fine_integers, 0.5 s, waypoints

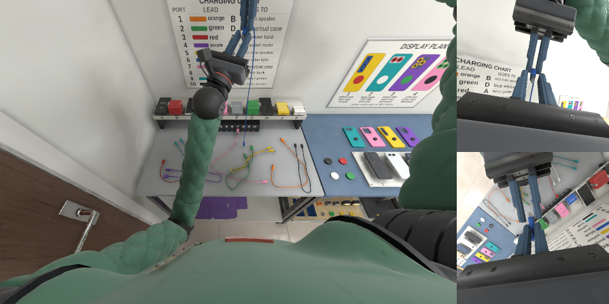R 649 -153 1395, 0 1 -100, 63 77 0, 8. L 630 -138 1372, 68 -56 47, -63 -78 0, 20. Base. Head -9 54. Camera 134 -17 1549, 57 -9 -82, -16 -99 0
64869,-15273,139538,-10553,-29505,-121,801,63033,-13761,137236,12967,-4641,21611,1993,0,0,0,-1636,9476

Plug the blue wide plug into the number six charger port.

64938,-15227,139547,-10552,-29501,-122,0,63152,-13755,137330,12970,-4641,21611,0,11,23,2,-1500,9433
